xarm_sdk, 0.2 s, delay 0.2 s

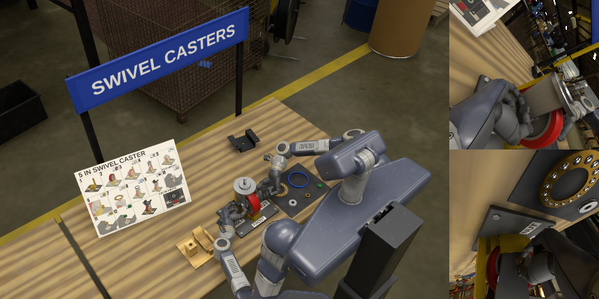R 450 -44 79, 1 100 -1, -56 0 -83, 6, tips 13 32 124, 16 61 125, 6 44 68, -10 40 60, -21 39 54. L 449 31 76, 0 -100 0, -96 0 27, 7, tips 18 -31 107, 19 -61 108, 6 -45 63, -10 -43 56, -22 -42 51. Base. Camera -301 733 1472, 54 -44 -72, -63 -77 -1
right.set_servo_cartesian([449.7, -44.3, 79.3, -90.6, 34.2, -0.8])
right.set_gripper_position(50)
right.move_thumb(12.9, 31.8, 124.0)
right.move_index(15.5, 60.7, 125.0)
right.move_middle(6.0, 44.1, 68.1)
right.move_ring(-10.0, 39.6, 59.8)
right.move_little(-21.1, 39.1, 54.0)
left.set_servo_cartesian([449.5, 31.5, 75.8, 90.0, -74.1, -0.2])
left.set_gripper_position(58)
left.move_thumb(17.5, -31.2, 106.7)
left.move_index(18.6, -60.9, 108.1)
left.move_middle(6.3, -44.7, 63.0)
left.move_ring(-10.2, -42.6, 55.9)
left.move_little(-21.9, -41.8, 50.6)
base.move(0.0, 0.0, 0.0)

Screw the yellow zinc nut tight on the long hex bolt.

right.set_servo_cartesian([449.1, -48.7, 77.8, -90.0, 24.7, -0.4])
right.set_gripper_position(94)
right.move_thumb(12.8, 27.0, 124.2)
right.move_index(15.9, 63.3, 125.5)
right.move_middle(6.0, 44.1, 70.1)
right.move_ring(-10.0, 39.6, 60.8)
right.move_little(-20.1, 39.1, 55.1)
left.set_servo_cartesian([449.4, 30.8, 75.8, 90.0, -74.2, -0.3])
left.set_gripper_position(0)
left.move_thumb(16.9, -35.4, 104.5)
left.move_index(19.1, -53.7, 104.3)
left.move_middle(6.3, -44.8, 63.1)
left.move_ring(-10.6, -42.2, 56.5)
left.move_little(-21.5, -41.9, 50.5)
base.move(0.1, -0.1, 0.0)
